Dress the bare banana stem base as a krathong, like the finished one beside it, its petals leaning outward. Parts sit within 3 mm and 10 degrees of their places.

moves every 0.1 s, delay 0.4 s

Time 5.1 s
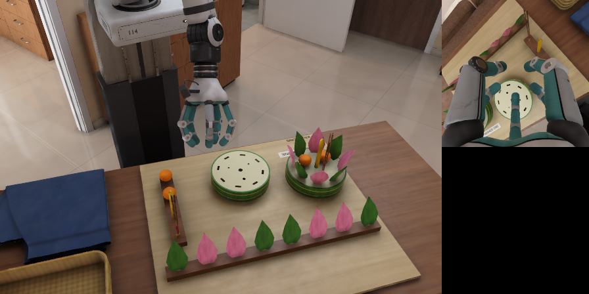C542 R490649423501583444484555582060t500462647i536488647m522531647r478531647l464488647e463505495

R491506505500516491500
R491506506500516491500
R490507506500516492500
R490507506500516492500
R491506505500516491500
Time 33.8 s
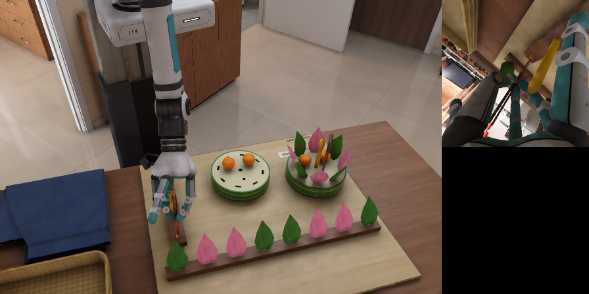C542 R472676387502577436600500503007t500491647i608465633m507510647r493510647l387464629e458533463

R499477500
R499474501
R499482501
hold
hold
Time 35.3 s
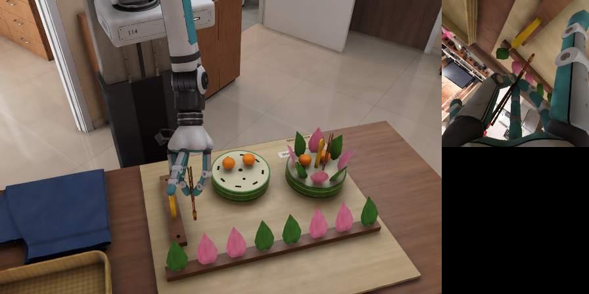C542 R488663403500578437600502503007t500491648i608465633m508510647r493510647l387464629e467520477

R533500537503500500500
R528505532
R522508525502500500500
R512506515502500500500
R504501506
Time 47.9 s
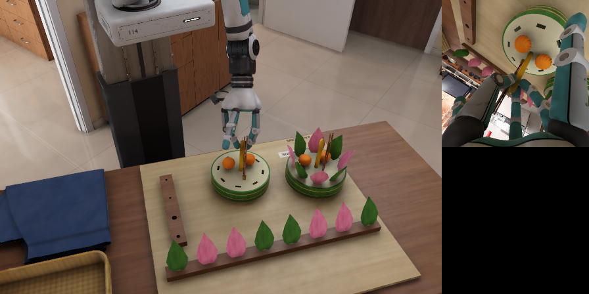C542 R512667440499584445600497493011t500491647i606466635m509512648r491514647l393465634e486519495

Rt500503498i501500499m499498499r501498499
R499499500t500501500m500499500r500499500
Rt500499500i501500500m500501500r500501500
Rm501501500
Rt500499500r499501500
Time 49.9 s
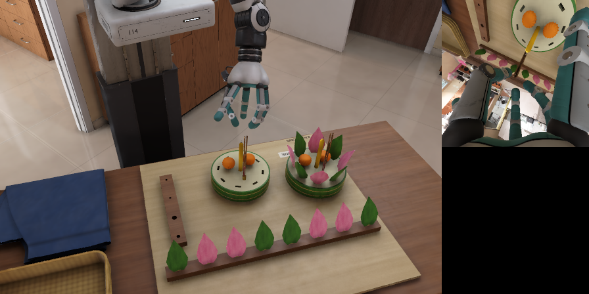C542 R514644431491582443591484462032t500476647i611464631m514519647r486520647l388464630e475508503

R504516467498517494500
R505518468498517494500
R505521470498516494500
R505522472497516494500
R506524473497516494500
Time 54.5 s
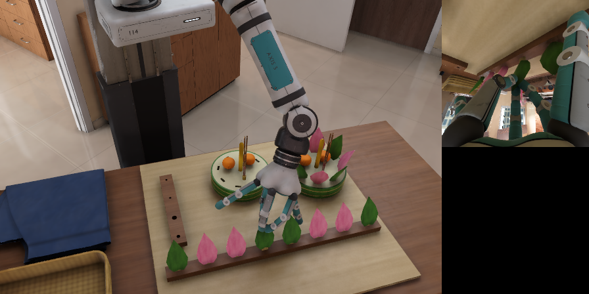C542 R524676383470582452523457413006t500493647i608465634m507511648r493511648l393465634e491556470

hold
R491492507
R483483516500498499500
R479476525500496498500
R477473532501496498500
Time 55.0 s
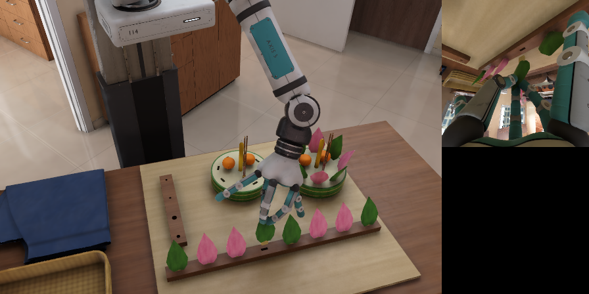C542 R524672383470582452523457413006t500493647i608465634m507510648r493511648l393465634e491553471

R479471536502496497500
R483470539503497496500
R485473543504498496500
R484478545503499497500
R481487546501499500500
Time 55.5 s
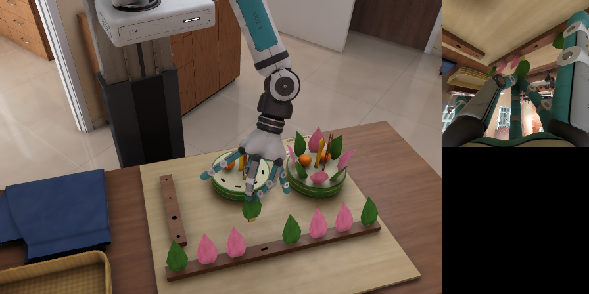C542 R513658399478584451528458414006t500493647i608465634m507510648r493511648l393465634e483531479

R479495547500499502500
R480502549499497502500
R482506549498495501500
R485511549498493501500
R490514549498491501500
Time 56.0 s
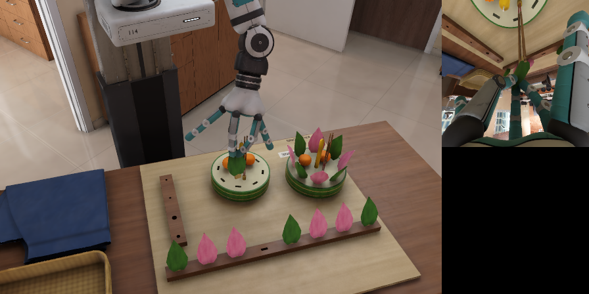C542 R504651422481586453529459414006t500493647i608465634m507510648r493511648l393465634e475513493

R495519546499490501500
R499524541500490501500
R502527531501492501500
R503526519500494501500
R502517509500497501500
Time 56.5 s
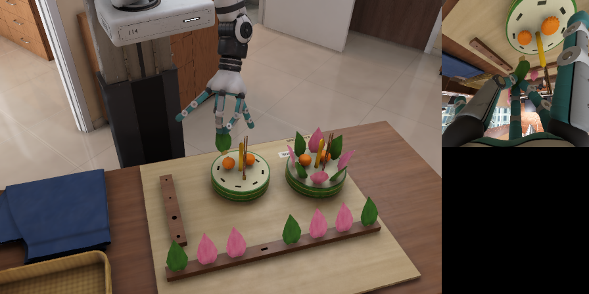C542 R498659450487584446544456422006t500493647i608465634m507510648r493511648l393465634e478509502

R500506503
R499500501
hold
hold
hold
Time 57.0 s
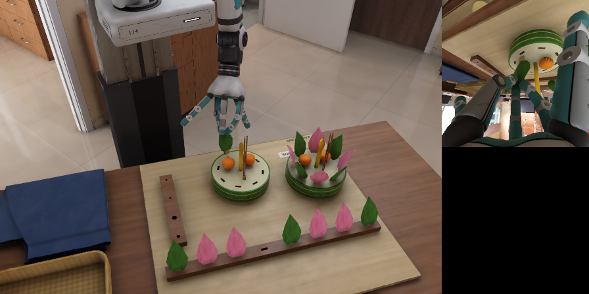C542 R500668458490583446551457425006t500493647i608465634m507510648r493511648l393465634e488516503

R499504499
R498508499501500499500
R497507498
R497505498
R498505499
R499505499
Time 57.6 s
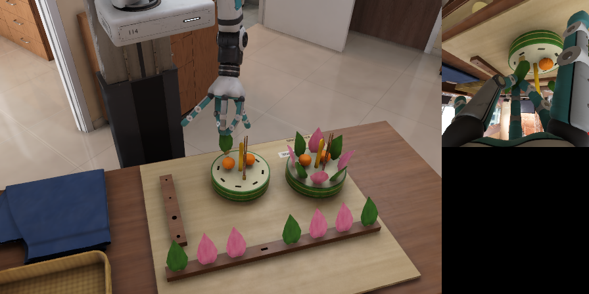C542 R500670458490584446550458425006t500493647i608465634m507510648r493511648l393465634e489518501

R500505500
R500505500
R499505500
R498504500
hold
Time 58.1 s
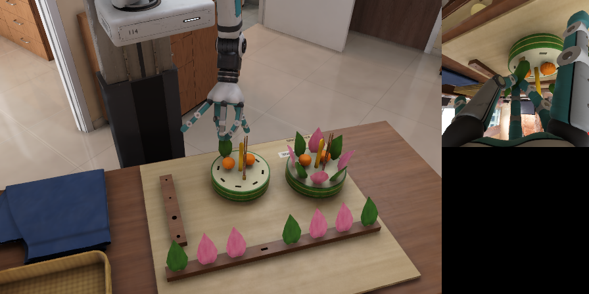C542 R500673457490584447550458424005t500493647i608465634m507510648r493511648l393465634e491520499

hold
Rt500500499m499498499r502497499
R499499500m500499500r501499500
Rt500499500m500501500r500501500
Rm500501500r499501500
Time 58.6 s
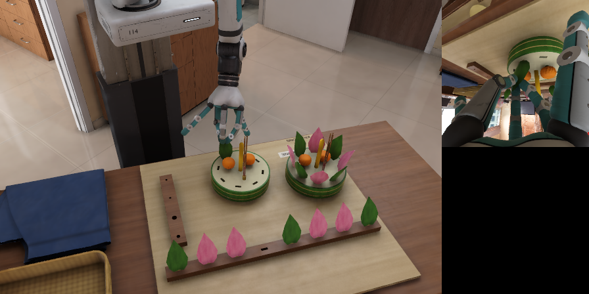C542 R500675457490584447550458425005t500493647i608465634m507510648r493511648l393465634e492522499

Rm501501500r499501500
R498499501t500499500m501501500r499501500
R498496502t500497500m502503500r498503500
R497492503t500492499i502500499m503505499r496505499l498499498
R494484505t500490499i503499497m505506499r495506499l496499497
R493475506t500489499i504499497m506507499r494507499l496499496
R494466496500502500500t500491500l496499497
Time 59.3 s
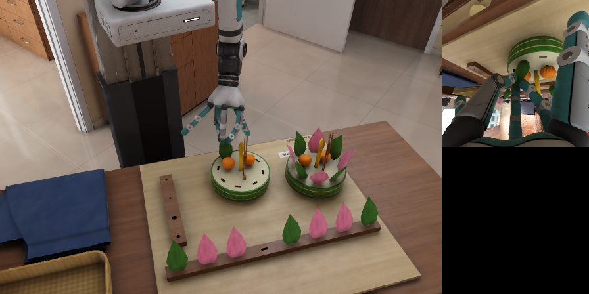C542 R500675457490584447550458425010t500490648i608465634m509512648r492512648l393465634e491521499

R496462483500505499500t500495500m502503500r498503500l497499497
R499465468500507497500i502499497m500501500r499500500
R503471457501508496500i502499498
R505475452502509496500
R506478450502509495500
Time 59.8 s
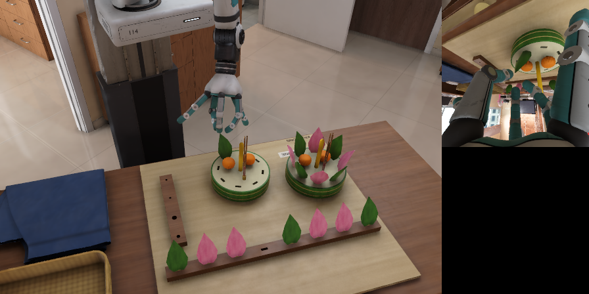C542 R498662456489584447548458423031t500478646i611464631m514519647r486519647l390464632e480510504

R505482450503508496500
R502487449503507497500
R498496448503506499500
R492505449503504500500
R487514452502502500500
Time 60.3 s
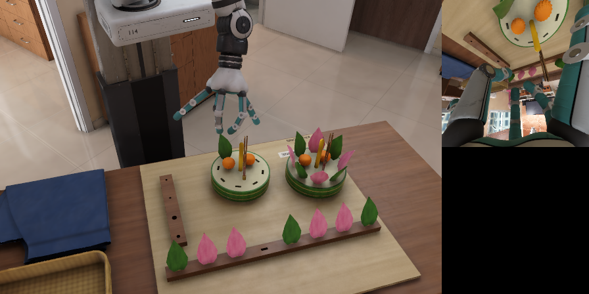C542 R500648432488587452532457415031t500477646i613463629m514520647r486519647l387463629e470507498

R483522456500500501500
R482528460499500502500
R482531462498501503500
R485533464496502505500
R489534466495502507500
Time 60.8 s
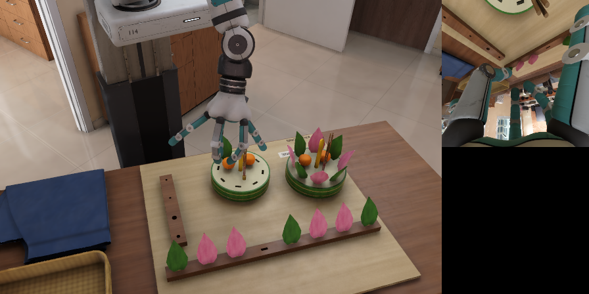C542 R497652402485589458525462411031t500477646i613463629m514520647r486519647l387463629e470517482

R493530471495502507500
R494524477495502505500
R496514487496502503500
R498505496
hold
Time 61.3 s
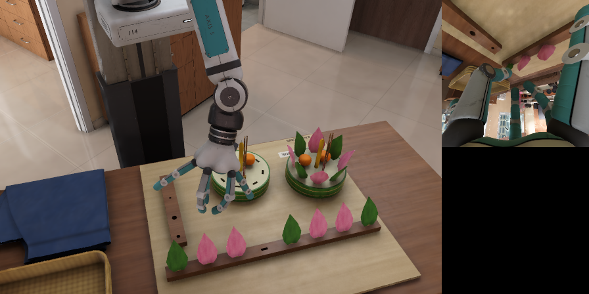C542 R490669383476586455525460412031t500477646i613463629m514520647r486519647l387463629e473537467

hold
R500507497500500500500t500503500m498497500r503497500
R500514494500501500500t500505500m497496500r504496500
R500515494m497495500r504496500
R500512495t500505500m497495500r504495500
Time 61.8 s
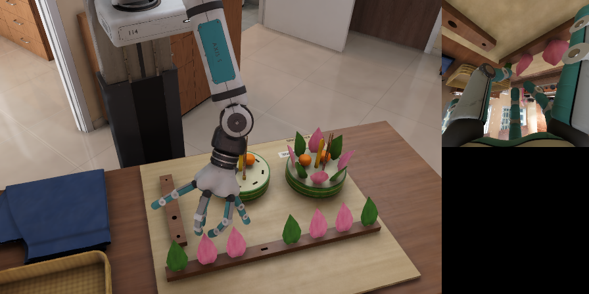C542 R489674378472583452525458413031t500477646i613463629m514520647r486519647l387463629e475543464

R500508497t500505500m497495500r503496500
R499504498t500502499m498498499r501498499
R499502499t500505497i497501503m496495497r503495497l503501503
Rt500499500i499500500m499499499r501499499l501500500
Rt500503499i499500501m498497499r502497499l501500501
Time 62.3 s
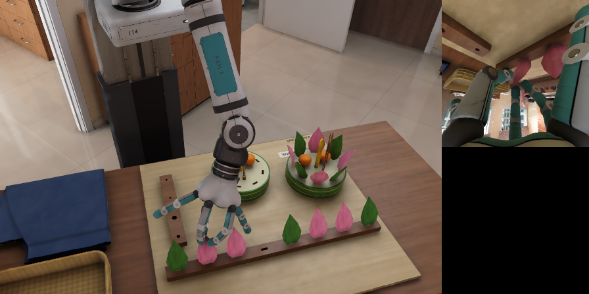C542 R490681375471583452524458413019t500482647i613463629m511515647r490514647l387463629e476550461

Rt500505498i497501502m497496498r503496498l504501503
Rt500504500i497501503m498498500r502498500l506502505
R499499501500501500500t500504500m498498500r502498500
Rt500504500m498498500r502498500
Rt500504500m498498500
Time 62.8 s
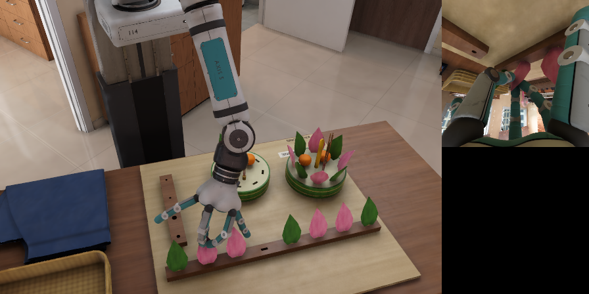C542 R490682374471583452524458413011t500486645i610464632m508511645r492510646l388464630e476551461

Rt500504500r503497499
Rt500505499
Rm497497499
Rt500505499m497496498
Rr503496497
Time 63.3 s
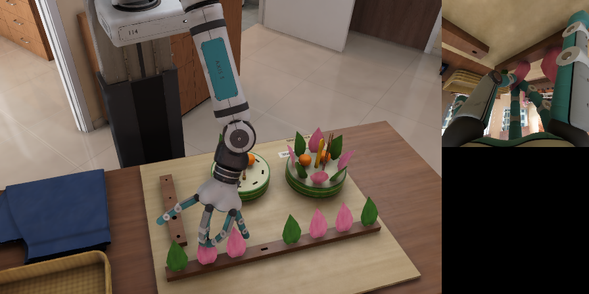C542 R490682375471583452523458412005t500491646i608465634m507510647r493509647l394466635e476551461

Rt500505498m498496498
hold
hold
R498493500
R498485500
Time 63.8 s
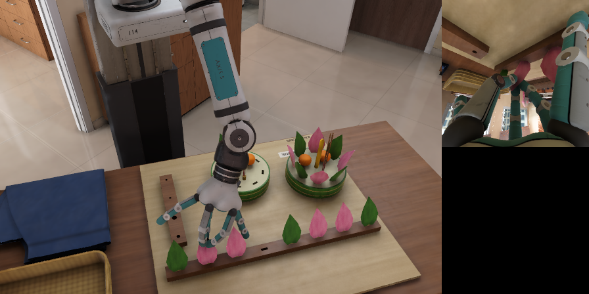C542 R490682375471583452523458412005t500493647i608465634m507510647r493510647l394466635e476551461

R499477500
R499474501
R499482501
hold
hold
hold
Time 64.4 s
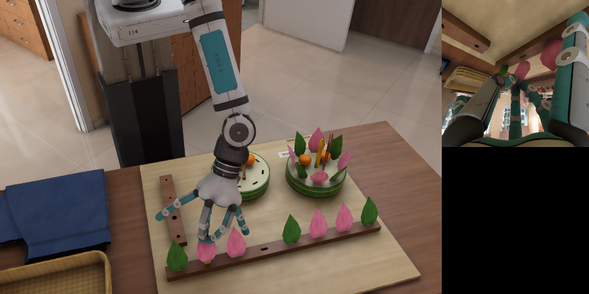C542 R490673375471583452523458412005t500493647i608465634m507510647r493510647l394466635e475544463

hold
R503491510501502499500
R508483519502504499500
R512475528503506499500
R515471535505508498500
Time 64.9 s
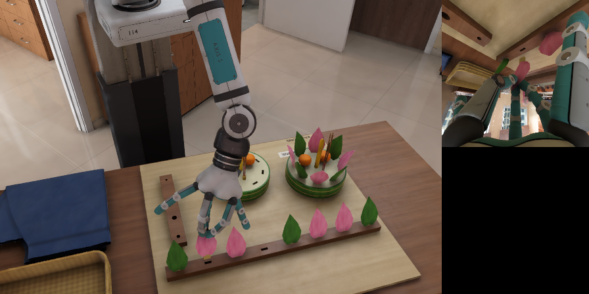C542 R490672374471583452523458412005t500493647i608465634m507510647r493510647l394466635e475544464

R516471539505509497500
R516474542505510498500
R514478546505511499500
R511483549505511500500
R509488551503511501500
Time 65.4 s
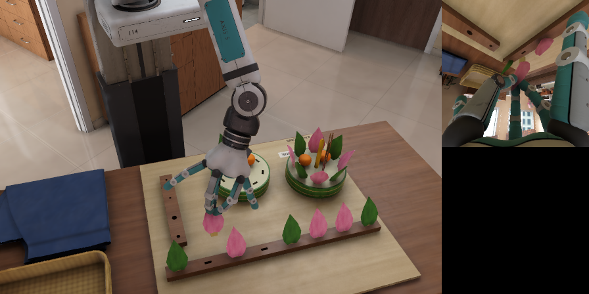C542 R496661388468586460513462408005t500493647i608465634m507510647r493510647l394466635e477531473

R507492552501511502500
R503495553501510503500
R500497553500509504500
R498498553500507503500
R499500552500505503500
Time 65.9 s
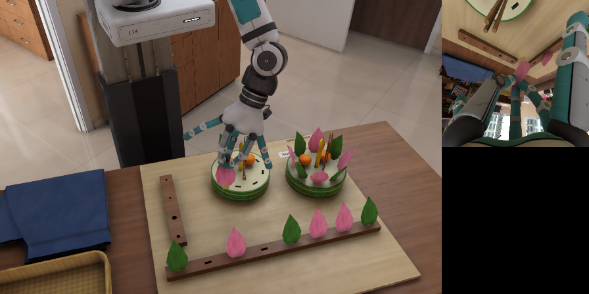C542 R503651418461588473492468406005t500493647i608465634m507510647r493510647l394466635e480521485

R505507549499503502500
R514515545499502500500
R522524535498500498500
R526529526497499498500
R523530519498499498500
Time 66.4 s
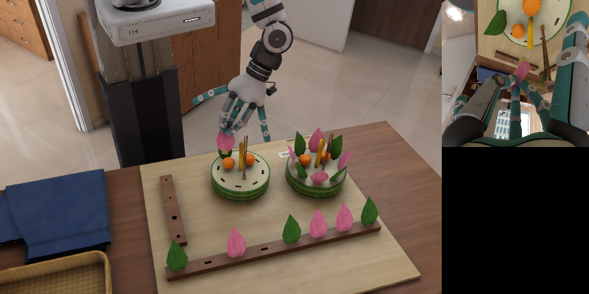C542 R503651443454586477484466407005t500493647i608465634m507510647r493510647l394466635e484516497

R516526515498499498500
R507515509
R501505503500500499500
hold
hold
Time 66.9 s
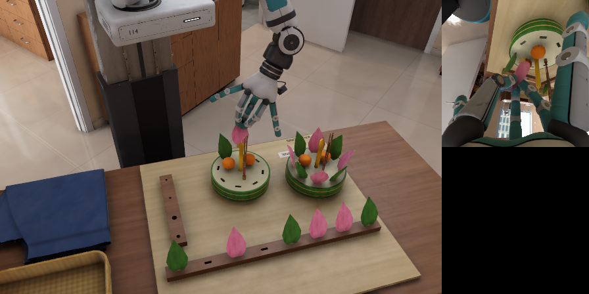C542 R516665459456585473483462409005t500493647i608465634m507510647r493510647l394466635e497525502

hold
R498503501
R497507501500500499500
R497508500
R496506499
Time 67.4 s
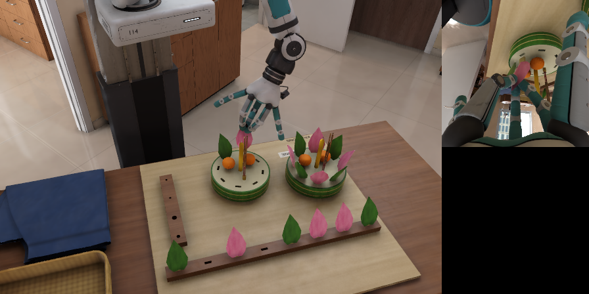C542 R517668461456586472483462409005t500493647i608465634m507510647r493510647l394466635e498527502

R497505499
R498505500
R499505500
R499505500
R499505500
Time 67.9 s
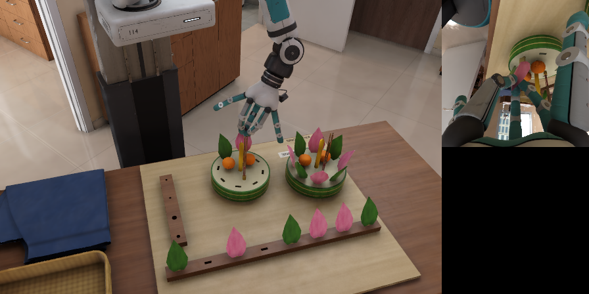C542 R516672460457586472483462409005t500493647i608465634m507510647r493510647l394466635e499529501

R499504500
hold
hold
Rt500501499m498497498r502497498
R498498500m499499499r501499499
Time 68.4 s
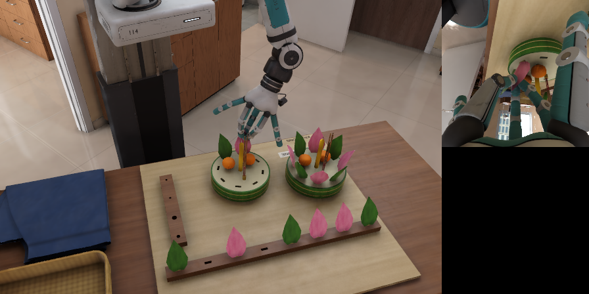C542 R516675460457586472483462409005t500493647i608465634m507510647r493510647l394466635e500531500

Rt500500499m500501500r500501500
Rt500500499
Rt500499500m501501500r499501500
Rm501501500r499501500
R499496502t500497501m502502500r498502500
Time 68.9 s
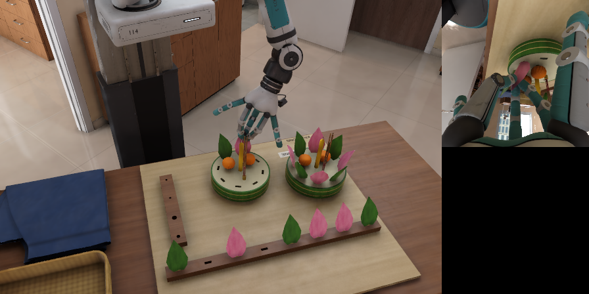C542 R516675460457586472483462409007t500492647i608465634m507511648r493511647l394466635e500531500

R499492503t500492500i502500499m504505500r496505500l498499498
R500484507t500489500i503499497m505507500r495507500l495499496
R501476509t500488499i504499496m506508499r494508499l494498495
R508466504501497497500t500492500i504499496m504505500r496505500
R516461494503494495500i503499497m502502500l497499497
R524467480503492493500
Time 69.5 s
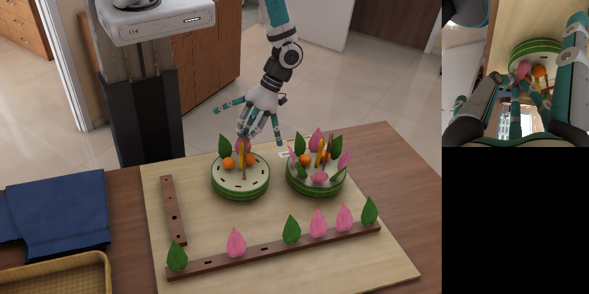C542 R516672462457586472483462409018t500484647i608465633m511515647r490515647l393465634e499528501

R531477469503491492500
R534485464503492493500
R534490461503493493500r500499500l499500500
R533494460503493493500
R533495460502492494500
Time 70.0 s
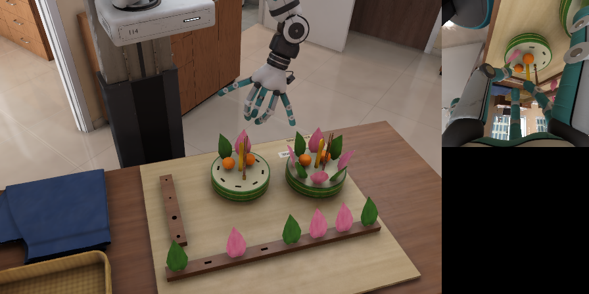C542 R526656457468590472489466406032t500476647i612464630m514519647r486520647l388464630e491518503

R532496460501492494500
R530498459501492494500
R527502457500491495500
R524507456499491496500
R524514458497492498500
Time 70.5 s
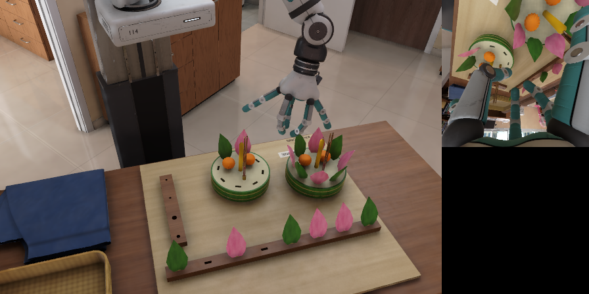C542 R546652435482595473499473404031t500476647i612464629m514519647r486519647l387463629e493527494

R524520460495492499500
R526528468493492499500
R525532476491493500500
R519533484491493500500
R512529490492493499500
